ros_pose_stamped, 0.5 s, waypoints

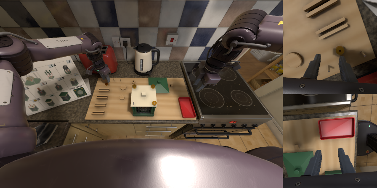R 434 -297 224, 0 0 -100, -100 0 0, 34. L 595 262 96, -1 0 -100, 53 85 -1, 38. Base. Head 0 57. Camera 126 0 629, 54 0 -84, 0 -100 0
right_pose: {position: {x: 0.4340, y: -0.2967, z: 0.2240}, orientation: {x: 0.709, y: -0.706, z: -0.001, w: 0.000}}
right_gripper: {position: 0.0337}
left_pose: {position: {x: 0.5946, y: 0.2623, z: 0.0960}, orientation: {x: -0.274, y: -0.962, z: 0.002, w: 0.006}}
left_gripper: {position: 0.0376}
base: {forward: 0.0000, left: 0.0000, turn_left: 0.000}
head: {pan: 0.001, tilt: 0.999}

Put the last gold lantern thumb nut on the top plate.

right_pose: {position: {x: 0.4342, y: -0.2971, z: 0.2237}, orientation: {x: 0.709, y: -0.706, z: -0.002, w: 0.000}}
left_pose: {position: {x: 0.6103, y: 0.2874, z: 0.0660}, orientation: {x: -0.132, y: -0.991, z: 0.002, w: 0.003}}
base: {forward: 0.0002, left: 0.0005, turn_left: 0.000}
head: {pan: 0.004, tilt: 0.998}
